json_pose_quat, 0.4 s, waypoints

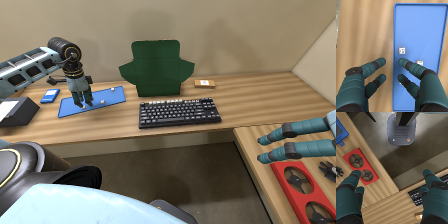R 283 -150 1255, 0 0 -100, 0 100 0, 112, tips 19 -66 131, 19 66 131, -19 66 131, -19 -66 131. L 337 534 1064, -12 11 -99, 70 71 -1, 22, tips 19 19 131, 19 -19 131, -19 -20 131, -19 19 131. Base. Camera 122 34 1475, 58 27 -77, 42 -91 0
{"right": {"position": [0.283, -0.150, 1.255], "rotation": [0.001, 0.000, -1.000, 0.000], "gripper": 0.112, "thumb": [0.019, -0.066, 0.131], "index": [0.019, 0.066, 0.131], "middle": [-0.019, 0.066, 0.131], "ring": [-0.019, -0.066, 0.131]}, "left": {"position": [0.337, 0.534, 1.064], "rotation": [0.079, -0.379, -0.921, -0.029], "gripper": 0.022, "thumb": [0.019, 0.019, 0.131], "index": [0.019, -0.019, 0.131], "middle": [-0.019, -0.020, 0.131], "ring": [-0.019, 0.019, 0.131]}, "base": [0.000, 0.000, 0.000]}

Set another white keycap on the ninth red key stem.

{"right": {"position": [0.284, -0.151, 1.255]}, "left": {"position": [0.318, 0.589, 1.040], "rotation": [0.145, -0.346, -0.925, -0.055]}}
